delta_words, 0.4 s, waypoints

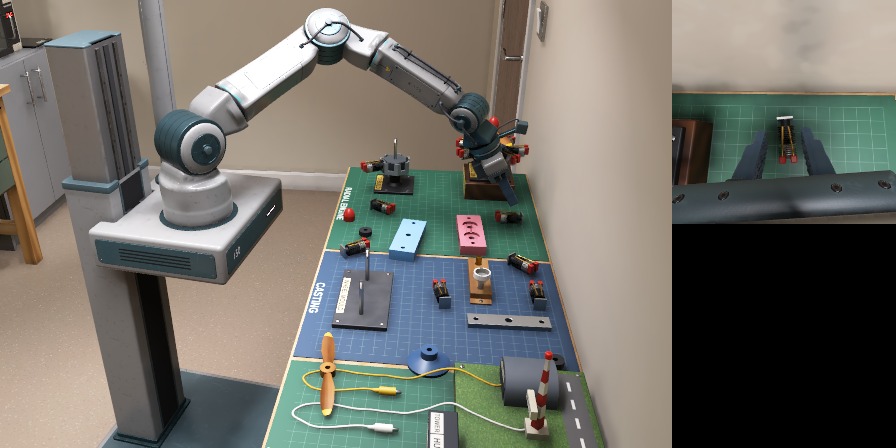R 387 658 1379, 48 88 -1, -4 0 -100, 37. Base. Camera 1530, -1 47 89, 100 1 0

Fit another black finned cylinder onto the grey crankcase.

R left 2 down 52 near 2 tipnear 1 B500500500
